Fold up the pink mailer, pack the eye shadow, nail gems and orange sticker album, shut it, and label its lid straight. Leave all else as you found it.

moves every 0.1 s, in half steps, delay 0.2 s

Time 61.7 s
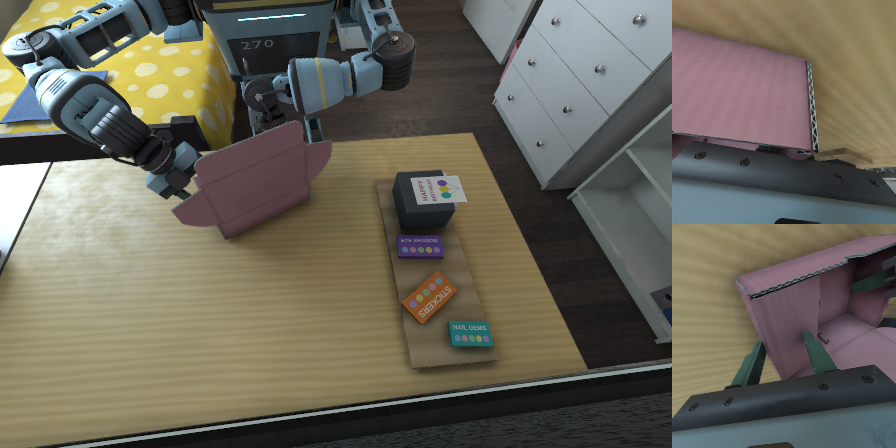C558 R433644356546588490577466555050e346594409 L477656382531586459584495554014e535599422

R500538492469510518500
R498538490469510518491
R495532487472508518500
R495530487478506518485
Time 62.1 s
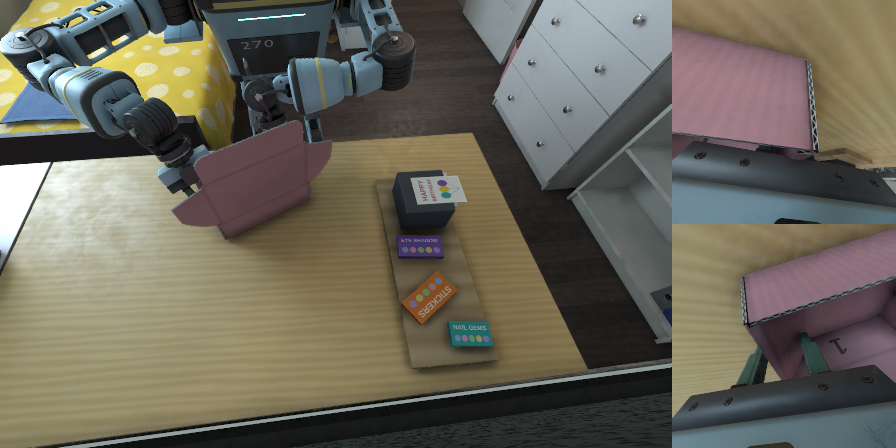C558 R433650356535588468583487555044e346594410 L477656382531586459584495554014e535599422

R488518483486506512500e507498496
R488514486496504507490
R485512486497504506490
R484510485496504507490
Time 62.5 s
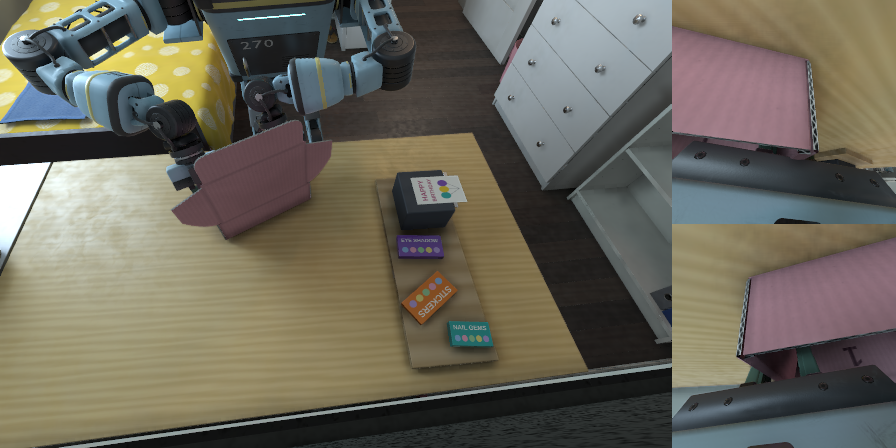C558 R431653354525585453585504552028e347594409 L477656382531586459584495554014e534599422

R485510486496504507490
R487512485496506507490
R487520485497506509490
R488526486496506510490
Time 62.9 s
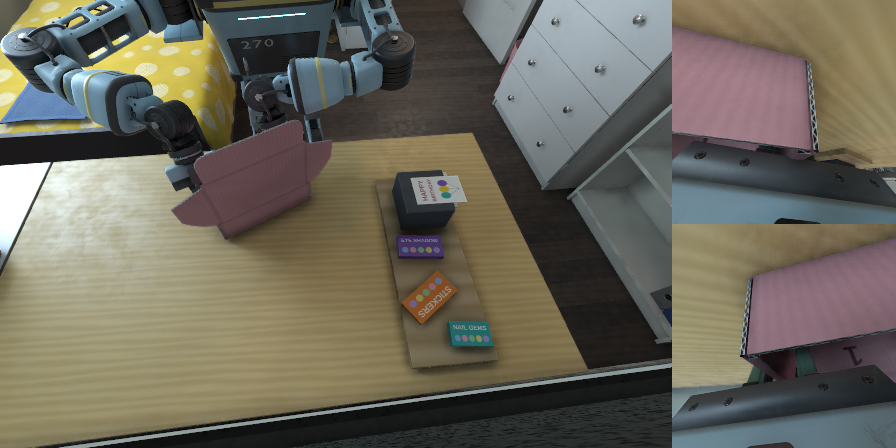C558 R431653354526584453585504553024e346594409 L477656382531586459584495554014e534599422

R487528488496506510490
hold
hold
hold
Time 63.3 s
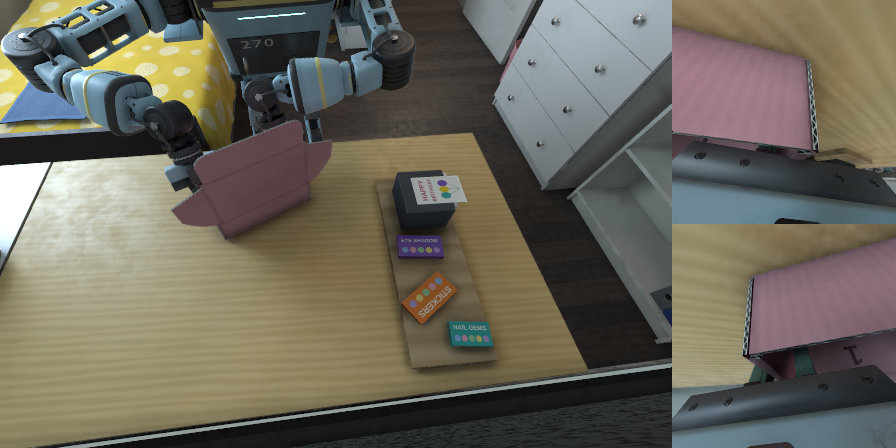C558 R431653354526584453585503553023e346595409 L477656382531586459584495554014e534599422

R487518488497504506510
R490508488499504504509
R491508489496506507500
R495506490495504509500
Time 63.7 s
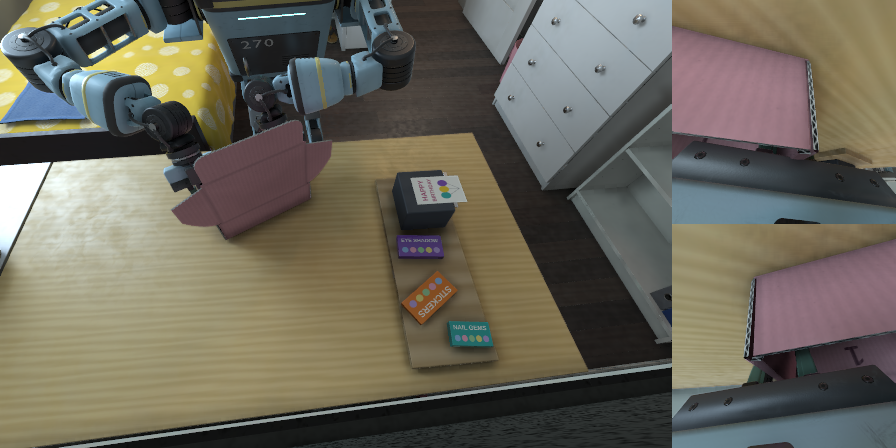C558 R430654353526585453585503553032e346595410 L477656382531586459584495554014e534599422

R496508493
hold
hold
R496508493500502503488
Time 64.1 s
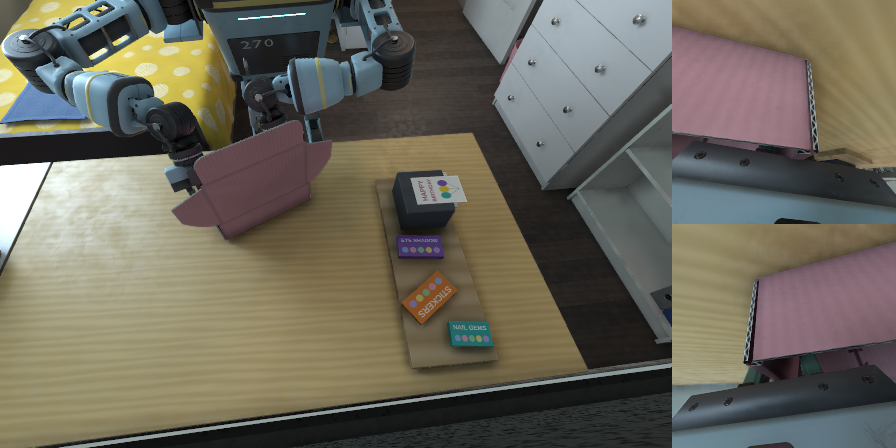C558 R430654353523584451585507552032e347595409 L477656382531586459584495554014e534599422

hold
R494506492
hold
R493506490500502503490
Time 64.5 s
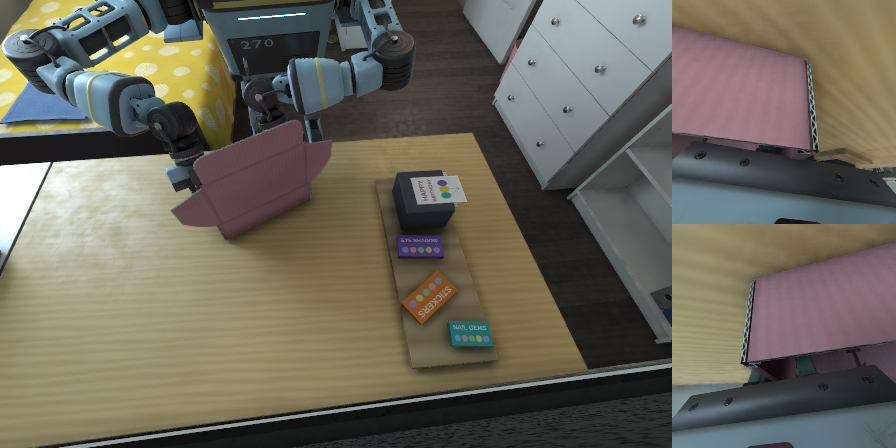C558 R430654353523584451585506552024e347595409 L477656382531586459584495554014e534599422

R493504490500502503490
R494504492499504504490
R496504493500504506491
R496506493
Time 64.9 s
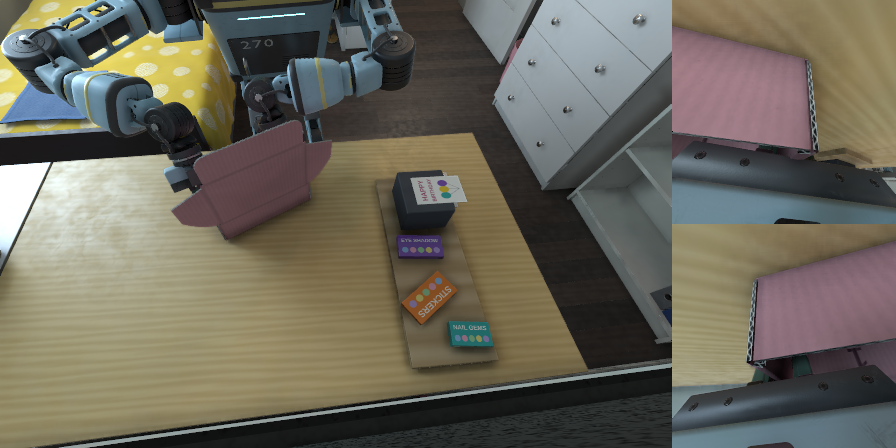C558 R430653353524584452585505552016e346595409 L477656382531586459584495554014e534599422

R497514494
R498520496
hold
R498522496499502504490
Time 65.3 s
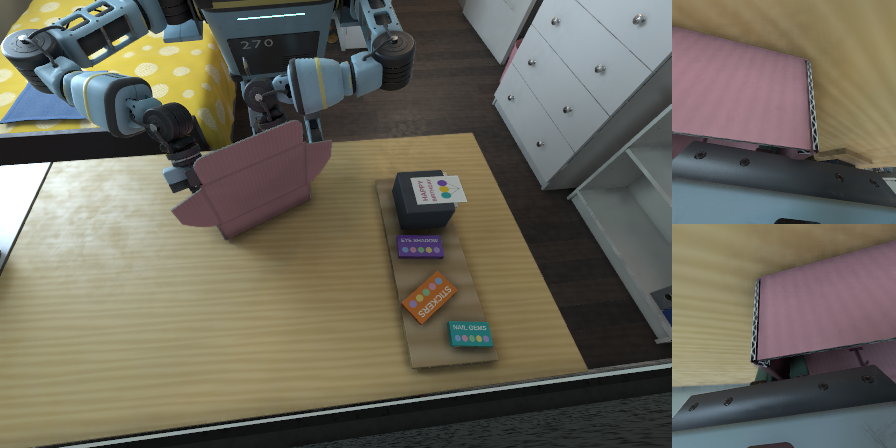C558 R429653353524584452585505552013e346595410 L477656382531586459584495554014e534599422

hold
R498522496499504507497
hold
R500522497499506507497
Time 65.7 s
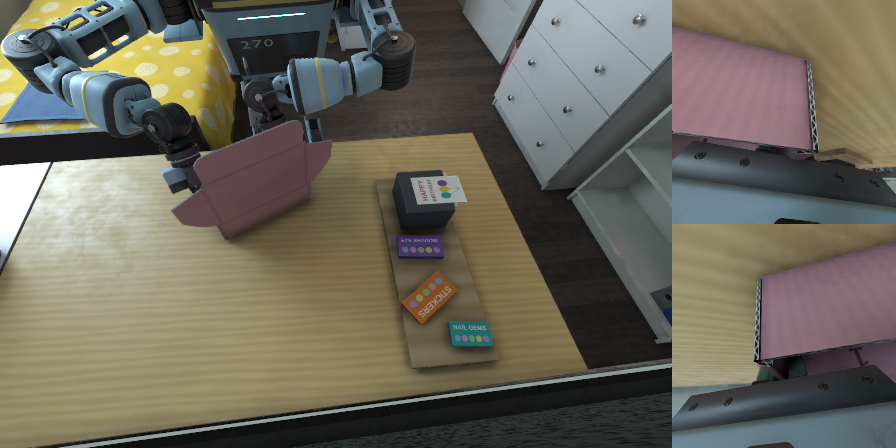C558 R429653353525584452585505553010e346595410 L477656382531586459584495554014e534599422

hold
hold
R501522496500502503510 L507512496
R501524496500502503504 L507506496
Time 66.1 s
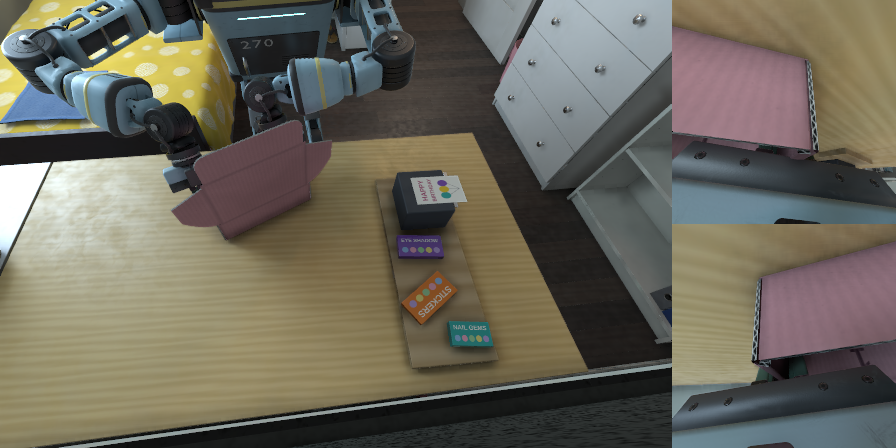C558 R429654352524584451585506552012e346595409 L477656382531586459584495554014e534599422

R500530497499504504500 L507504496
R500524494
R498530496
R498536496
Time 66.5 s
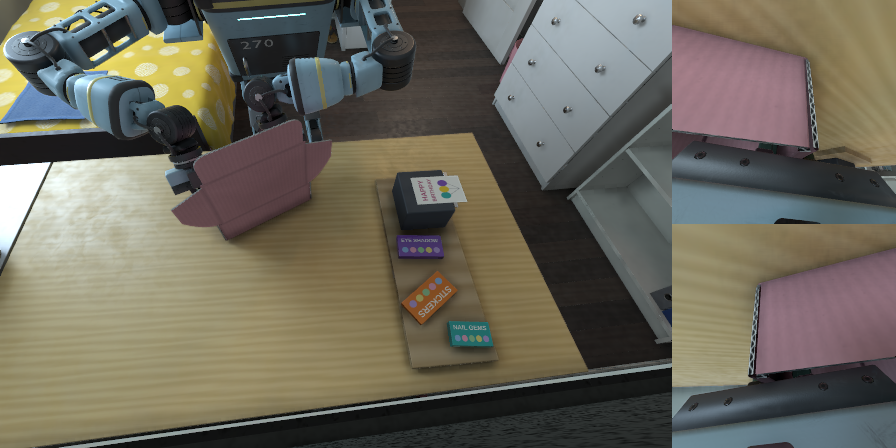C558 R429655352522584451585507552017e347596409 L477655382532585458584495554014e534598422

hold
L503508497
hold
R500534494
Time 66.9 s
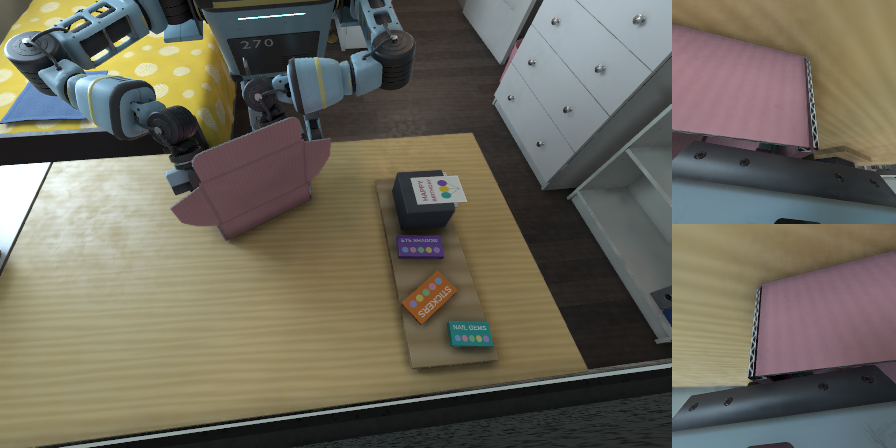C558 R429656353521585452585507552017e347596409 L477655382533585458584495554014e534598422

hold
hold
R500518494 L504514496500500497500
R501506496e500496500 L504522496501500496500
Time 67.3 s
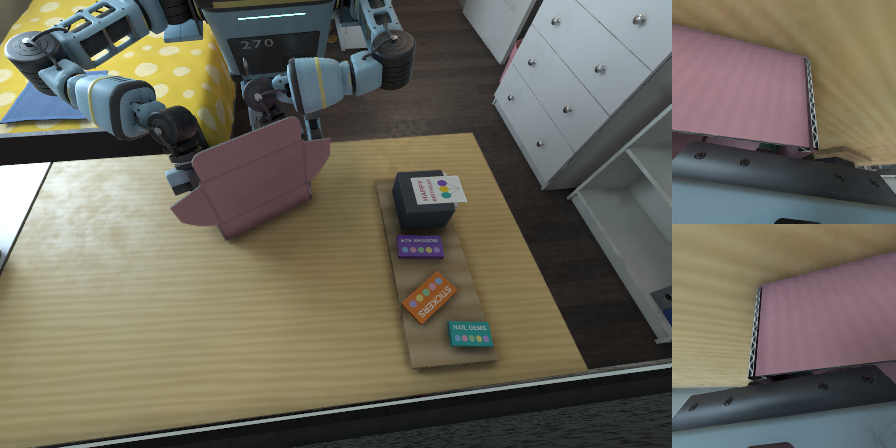C558 R429656353521585452585508552016e348596409 L477655382533585458584495554014e534598422

R503502494e500496500 L505530494
R503506494 L505538494
R501520496
R501534496
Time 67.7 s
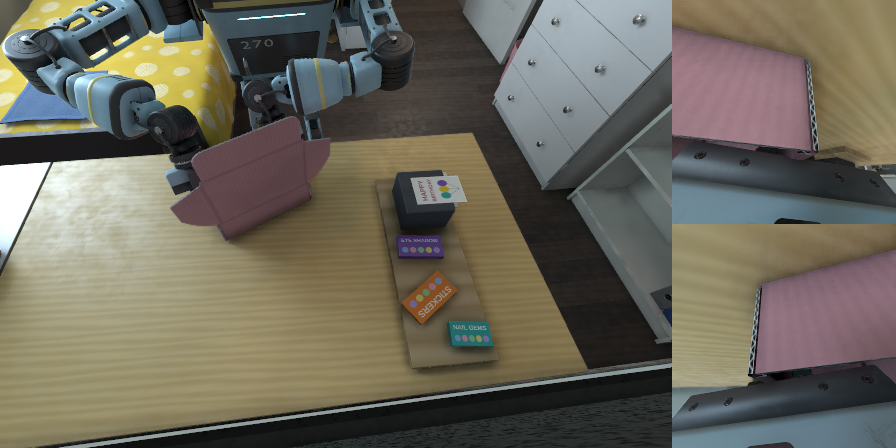C558 R429655353522585452585507551017e348595409 L477656382532585459584494554015e534599422

R500538497 L508522494e493500499
L507510493497498494508
L507504493
L507502493
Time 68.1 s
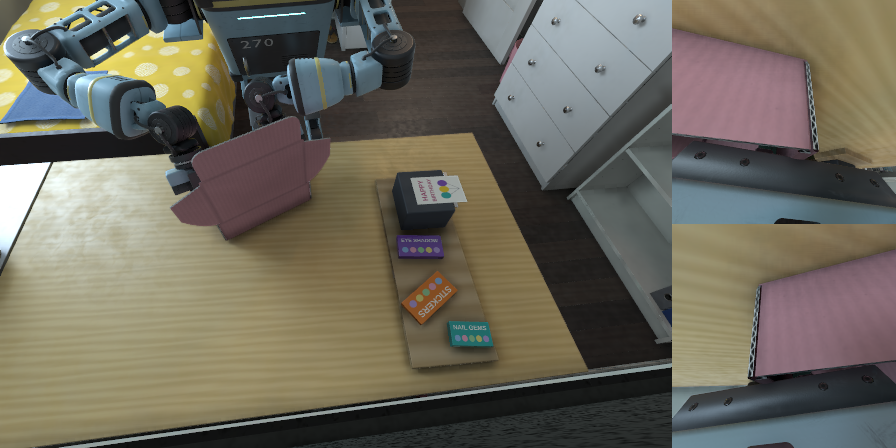C558 R429656353522585452585507551017e348595409 L477656382532586460584494554018e534598421

L504504493497500494500
hold
hold
L503506494500500500500
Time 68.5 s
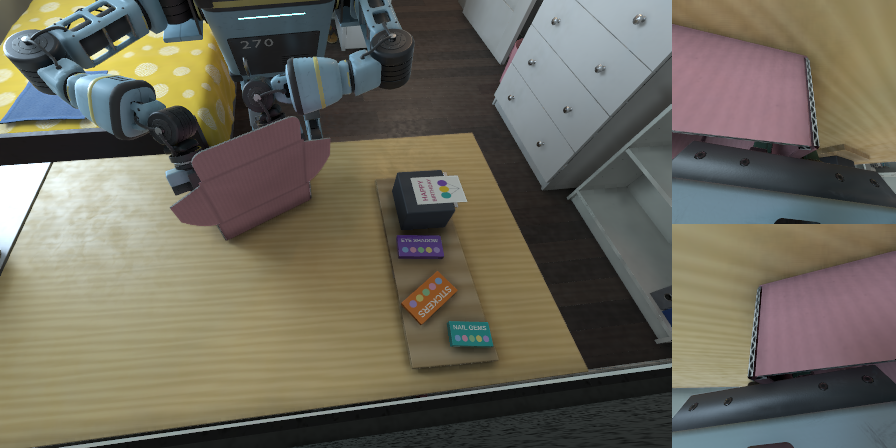C558 R429656353521585452585508551016e348595409 L477655382534585459584493554022e533598421

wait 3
R500524494496502499490 L504504496499500501500
R503516494 L503500494497498503500
R507506493497498494500 L503500494
R505498491497498494500 L503500497499500501500
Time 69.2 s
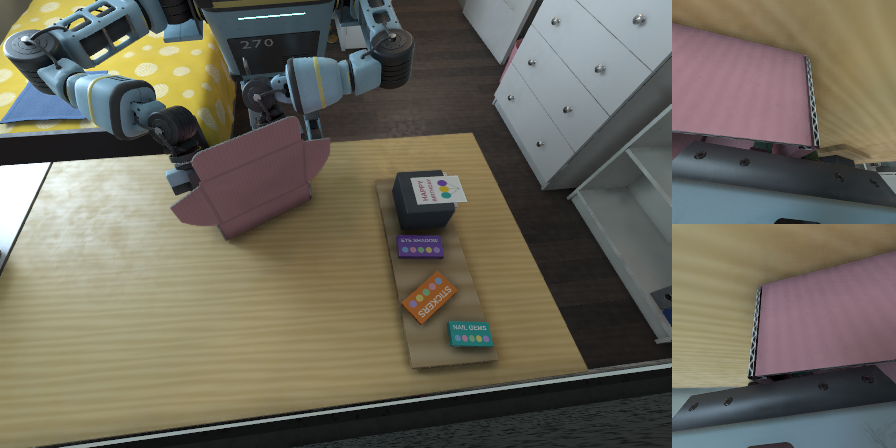C558 R429656353521586453586507551014e348595409 L478655382533584458584494554022e534597421

R498498493494504497500 L505500491500506500500
R493498496494512500500 L507500484500512500500
R490502502496516502500 L506502479500516500500
R489502503496520502500 L508502474501520501500
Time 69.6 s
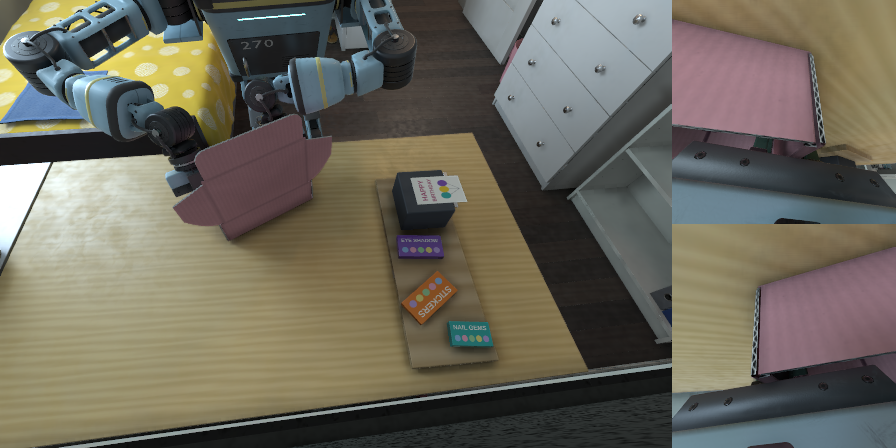C558 R430656352524585454586504552011e347595409 L478655380532584457584495554022e535597422

R487502507497524503500 L509502467500522500500
R487502507497526503500 L510500463500524500500
R489502509497528503500 L507500460500528500500e524490506
R489502512497532503500 L509500456499530501500e524490506
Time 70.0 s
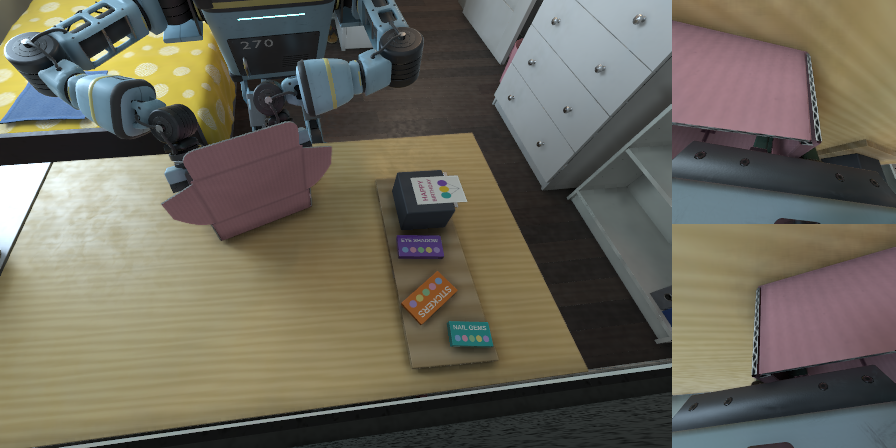C558 R428655354517585450593503537011e347596409 L480655374525585453592495539022e540596423

R492502514499532504500 L506502456499530501500e521494506
R492502514499532504500 L506502453500532500500
R495502514499534504500e526500484 L501500452500532500500
R496504516499534504500e524498484 L500500453500532500500
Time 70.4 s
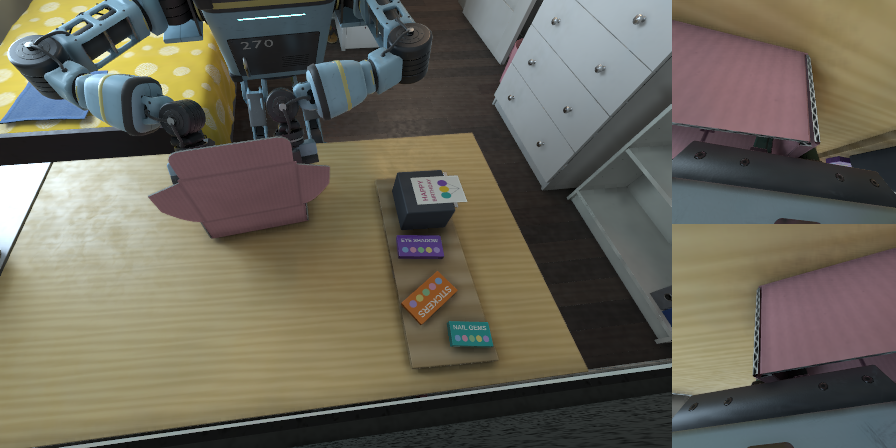C558 R426655356507585448598503518011e349597408 L481655366515584449598495520022e543595424

R498502514499532504500 L497500456500532500500
R498502514499530504500 L497500456500530500500
R500504514499530504500 L495502459500528500500
R502504513499528504500 L493502463499526501500
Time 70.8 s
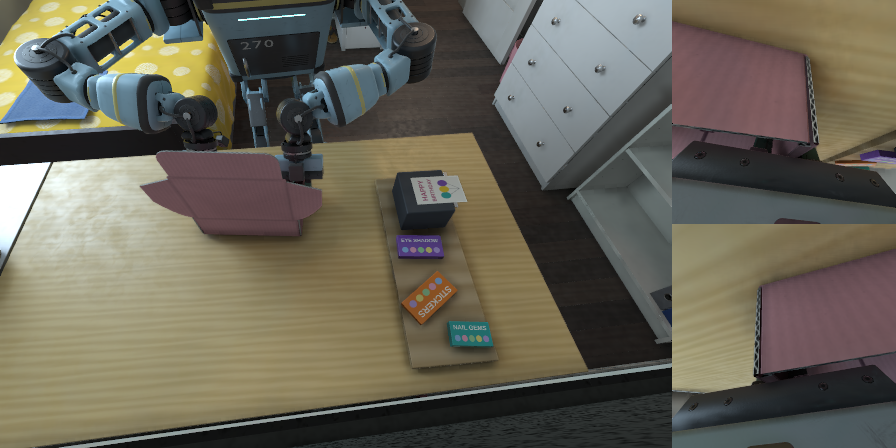C558 R425655360492585448600503491010e355598404 L481655354501585447600495493022e545595424

R503502511500524506500 L492500468499524501500
R503502511500522506500 L495500470500522500500
R503504508500518503500 L494500475500518500500e491498497
R502504507500514503512 L497500480500514500500
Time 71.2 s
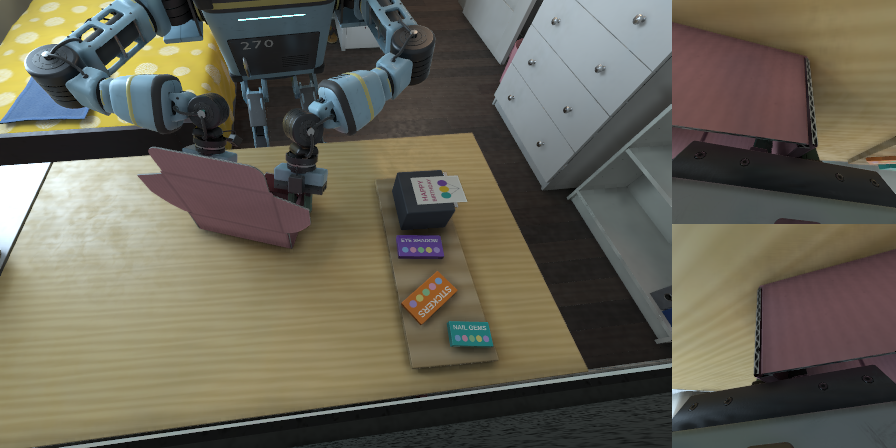C558 R426655363483585450596503472010e360599402 L480655347491585447597495475022e544597424

R500502503500508506500 L497500489
hold
hold
R500504500499500501500
